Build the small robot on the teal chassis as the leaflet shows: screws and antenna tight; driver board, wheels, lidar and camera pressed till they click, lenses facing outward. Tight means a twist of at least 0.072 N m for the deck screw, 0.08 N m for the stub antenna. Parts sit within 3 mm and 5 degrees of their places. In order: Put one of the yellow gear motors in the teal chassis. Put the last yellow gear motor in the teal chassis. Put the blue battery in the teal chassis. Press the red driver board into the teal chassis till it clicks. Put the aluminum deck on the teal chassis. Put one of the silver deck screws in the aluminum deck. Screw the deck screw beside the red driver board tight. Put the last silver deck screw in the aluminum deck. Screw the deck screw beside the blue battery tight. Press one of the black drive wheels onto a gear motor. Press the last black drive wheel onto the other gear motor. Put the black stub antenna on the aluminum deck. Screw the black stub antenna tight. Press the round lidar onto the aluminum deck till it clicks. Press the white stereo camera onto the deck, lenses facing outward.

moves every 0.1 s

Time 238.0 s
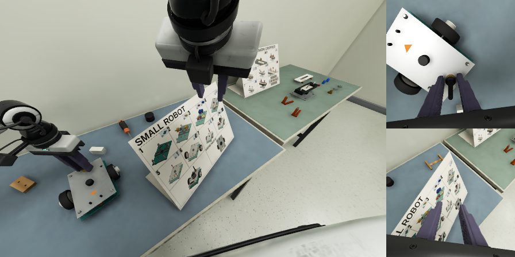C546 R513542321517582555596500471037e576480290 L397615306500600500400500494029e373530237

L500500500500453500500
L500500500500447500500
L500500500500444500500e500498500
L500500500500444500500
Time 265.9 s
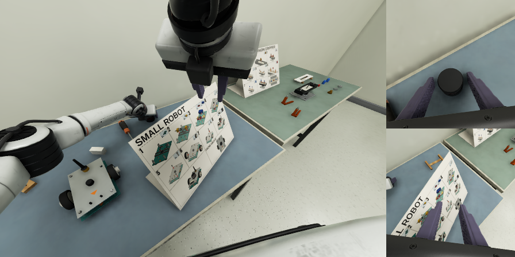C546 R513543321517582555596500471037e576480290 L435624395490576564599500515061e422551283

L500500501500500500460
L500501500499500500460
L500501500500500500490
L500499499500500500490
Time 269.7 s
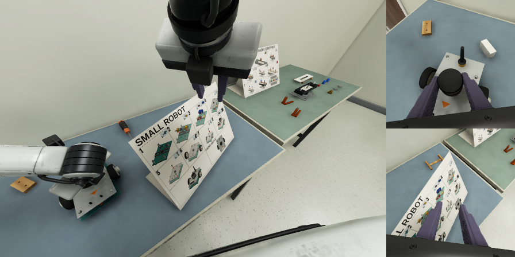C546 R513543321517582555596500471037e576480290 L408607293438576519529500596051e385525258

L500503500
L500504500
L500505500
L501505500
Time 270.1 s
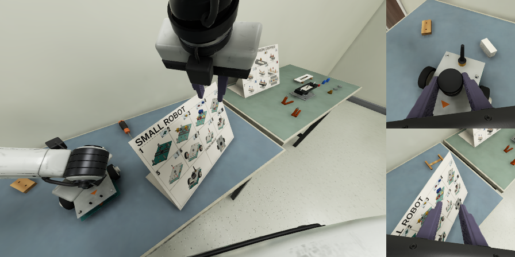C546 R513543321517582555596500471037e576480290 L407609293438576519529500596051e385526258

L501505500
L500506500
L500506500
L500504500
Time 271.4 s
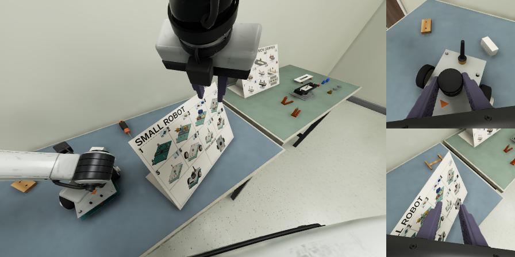C546 R513543321516582555596501471037e576480291 L407612294436574520529500596051e386529261

L500502500
L501501500
hold
hold
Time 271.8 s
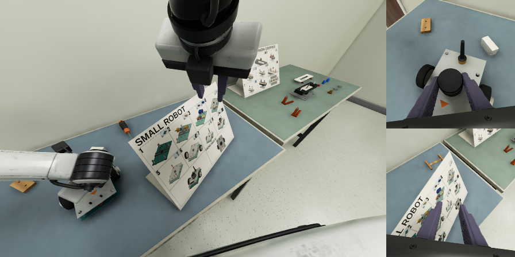C546 R513543321517582555596500471037e576480290 L407612293437575519529500596051e386528260

hold
L501501500499500498515
hold
hold
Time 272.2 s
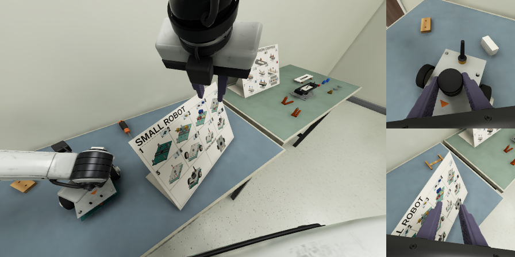C546 R513543321517582555596500471037e576480290 L407612293437575519529500596051e386528260

hold
hold
hold
L499498500
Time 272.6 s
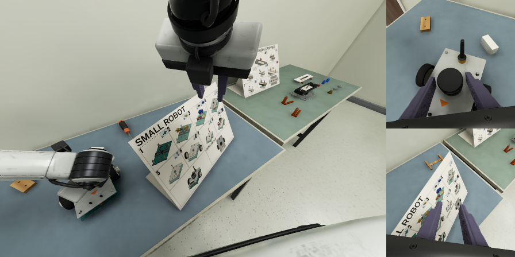C546 R513543321517582555596500471037e576480290 L408612293438576519529500596066e385528259

L499490500e500491498
L500480500
L500469502500499500500
L498460506500498499500
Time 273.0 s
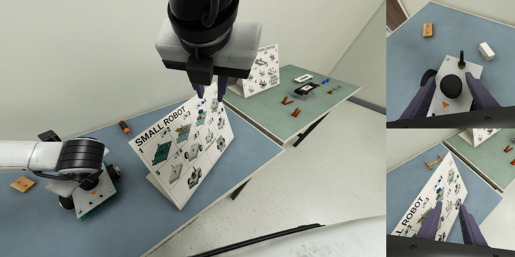C546 R513543321517582555596500471037e576480290 L407602294438577518528500596066e384523257

L494456516500496499500
L490457527500494499500
L486468539500493498500e507484502
L484483546500493498500
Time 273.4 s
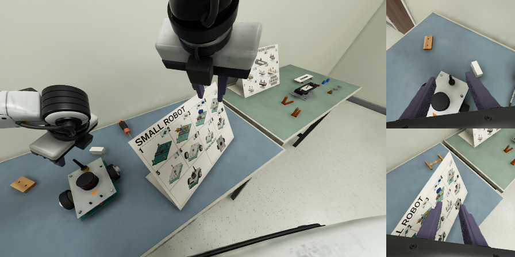C546 R513543321517582555596500471037e576480290 L402585308439578512519499598066e385515254

L483502548500493498500
L483519547500493499500
L484533542500493499500
L486542534500494499500
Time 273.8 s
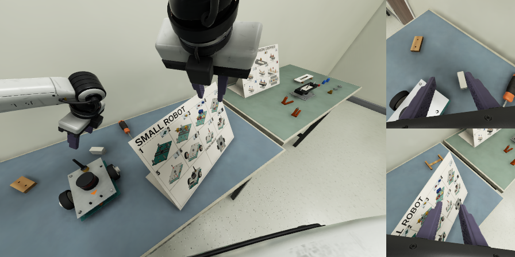C546 R513543321517582555596500471037e576480290 L396592325440580505509501600066e391519264

L489545525501495499500
L491543518501496500500
L493535511
L496526505501500500500
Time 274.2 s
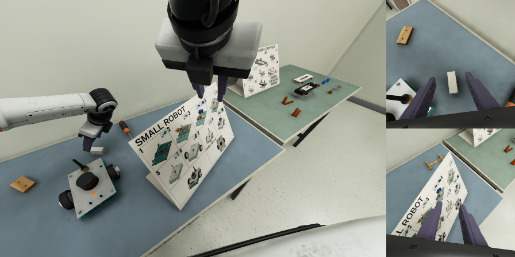C546 R513543321517582555596500471037e576480290 L391609333441581500502501600066e397530271

L498515501e502504502
hold
hold
L500501500
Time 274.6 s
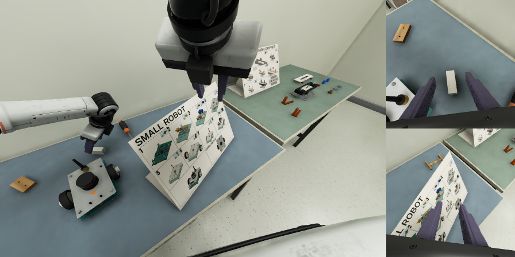C546 R513542321517582555596500471037e576480290 L391613333441581501502500600066e397531271

L499501500501500500484
L499504500
L498508500
L497513500
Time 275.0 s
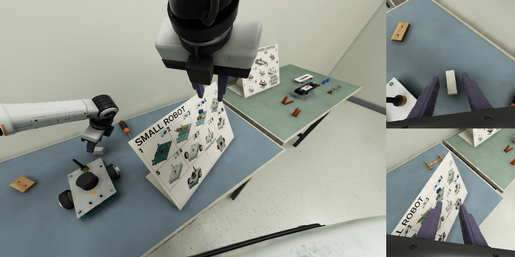C546 R513542321517582555596500471037e576480290 L390616333441581502502499600050e397531271

L496516500
L496516500
L497514500
L498511500
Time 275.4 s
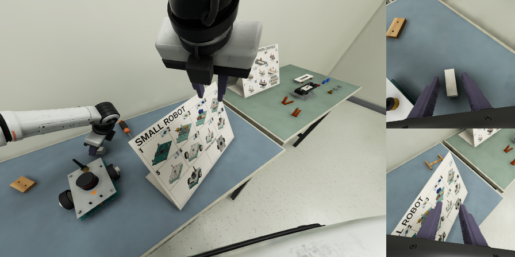C546 R513542321517582555596500471037e576480290 L389622333441581502502500600050e397535272

L499508500
hold
L500501500
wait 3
L500500500500501500460
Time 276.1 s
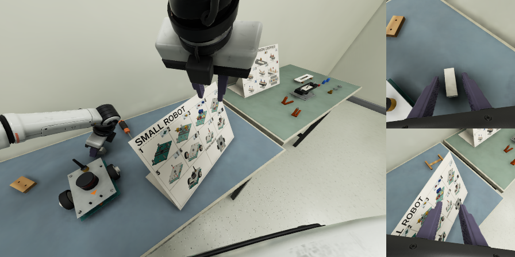C546 R513542321517582555596500471037e576480290 L388624333441581502502499600050e398536272

L500500500500501500460
L499500500500500500460
L500500500500500500460
L500500500500500500473
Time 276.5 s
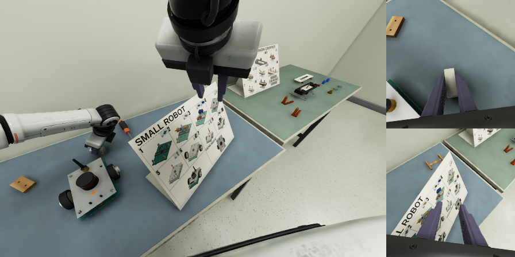C546 R513542321517582555596500471037e576480290 L388624333441581502503499600021e397536271

hold
L500498500
L503490500498503498500
L507480500497507496500
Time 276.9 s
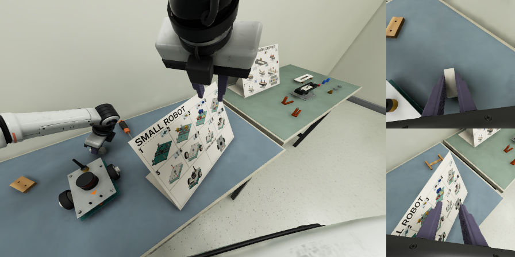C546 R513542321517582555596500471037e576480290 L389622333442581502505501600021e397535271

L518473498494516493500
L529471494491524490500
L536473491490531489500
L538476487491535488500
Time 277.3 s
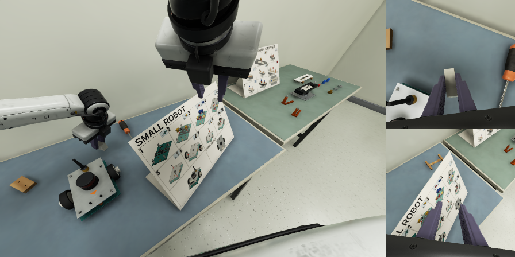C546 R513542321517582555596500471037e576480290 L400610331456589511539508592021e390527264

L537479484493537488500
L535482481494538489500e480490474
L533484477496538490500e479492470
L530486474499538491500e478498466
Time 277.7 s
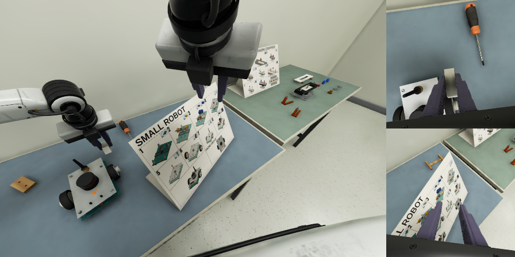C546 R513543321516582555596500471037e576480290 L416602323480596522584505555021e381522252

L526488471501539491500e476503459
L522490468503539492500e476508454
L517491465506539493500e478512448
L513494462508539494500e479515439
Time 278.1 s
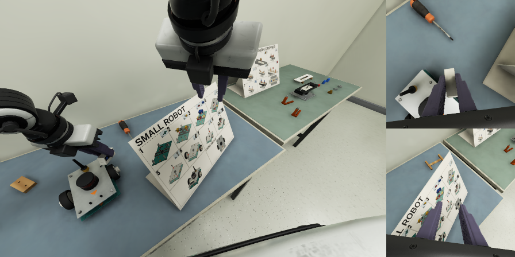C546 R513543321516582555596500471037e576480290 L425597311504595531600494506021e371525232

L507498460511538495500
L500502460513536495500
L492507463513532496500
L486511466513529497500
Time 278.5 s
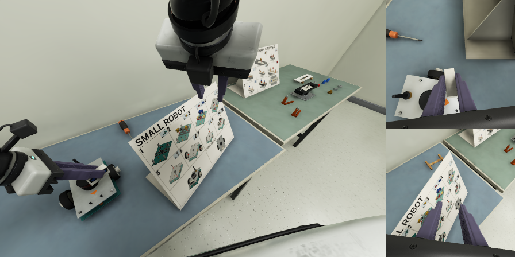C546 R513543321516582555596500471037e576480290 L426597292532586539584493446021e368535201

L487516470512523498500
L494521474508514499500
L499521480503507500500
L500516490500503501500e503505492
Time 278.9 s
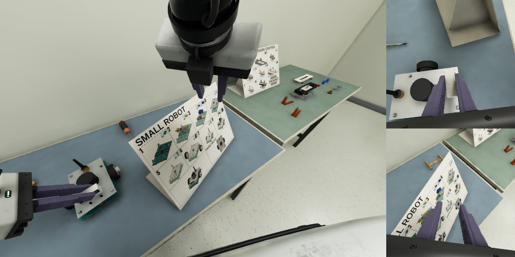C546 R513543321516582555596500471037e576480290 L423605281543581540569500427021e373538183

L499510498e500504501
L499506501e499501503
L500504500500500500500e499498501
hold
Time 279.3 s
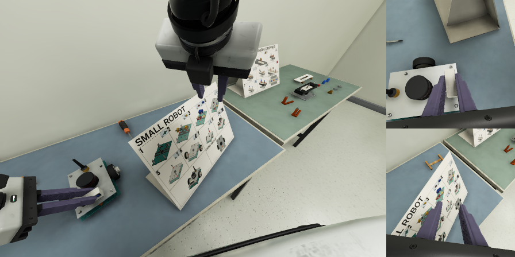C546 R513543321517582555596500471037e576480290 L423608280543581540568500427021e373539183

hold
hold
L500500500
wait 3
L501501500
hold
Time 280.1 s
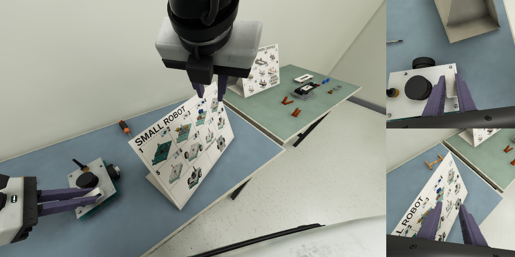C546 R513542321517582555596500471037e576480290 L423608280543581540568500427021e373539183

L500500500
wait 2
L500501500
L499502501501500500500
L499503501
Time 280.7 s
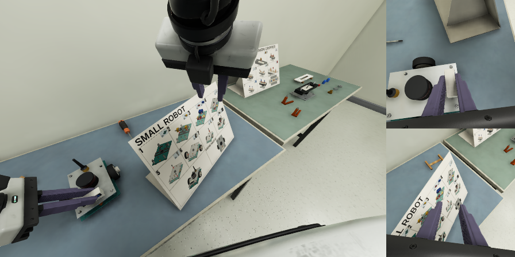C546 R513542321517582555596500471037e576480290 L423609281543581540568500427021e373539183

L500503500
L500503500
L500504500
L500505500
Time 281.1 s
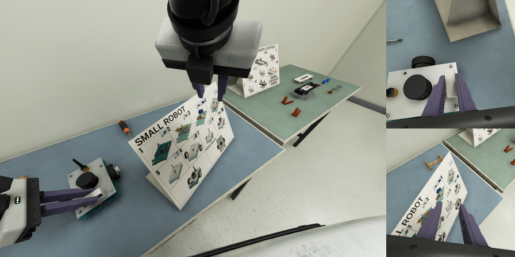C546 R513542321517582555596500471037e576480290 L423611281543581540568500427021e373538183

L500505500
hold
hold
L500504500
L500507500
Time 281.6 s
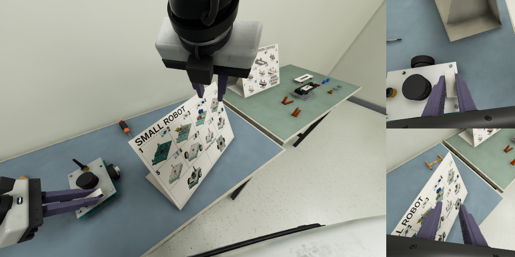C546 R513542321517582555596500471037e576480290 L423611281543580541568500427021e372538184

L499510499
L499512499
L499512500
L499511500
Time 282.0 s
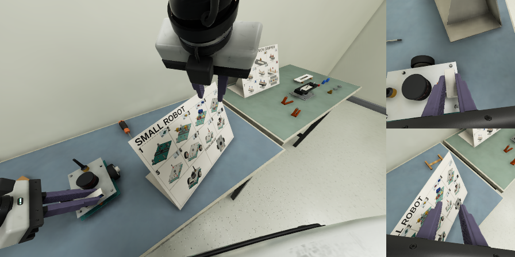C546 R513542321516582555596500471037e576480291 L423612281544580542568501427021e372538184

L499506499
L499502499
L499501499
hold
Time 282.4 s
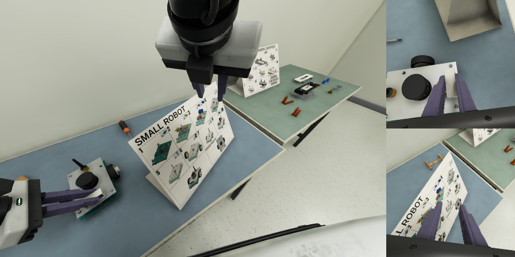C546 R513542321517582555596500471037e576480290 L423611281544580541568501427021e373538183

hold
hold
L499500499499501501540
L499500499499501501540
L500500500499500501540
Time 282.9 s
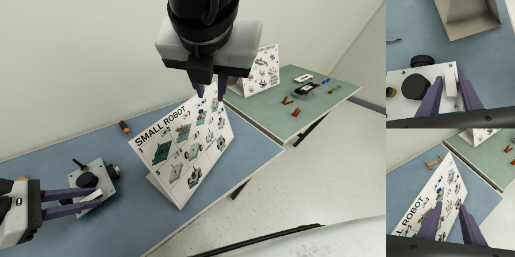C546 R513542321517582555596500471037e576480290 L423612280544580541568500426046e373538183

L500500500499500500535
hold
hold
hold
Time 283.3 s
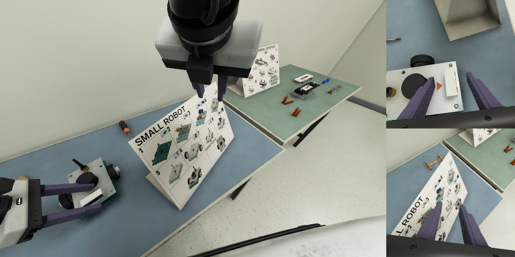C546 R513542321517582555596500471037e576480290 L423612280544580540568500426070e372538184

hold
L500498501
L500490501
L498481500500499501500
L487473500499495501500
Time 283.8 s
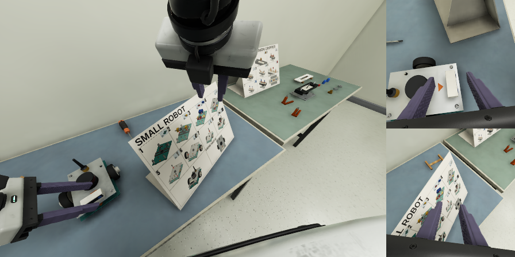C546 R513542321517582555596500471037e576480290 L423609280544581540568500426070e373538182

L474469499497490501500e507507484
L460472490496484502500e513510474
L452479480495480502500e518510466
L450484473495476502500e522508464
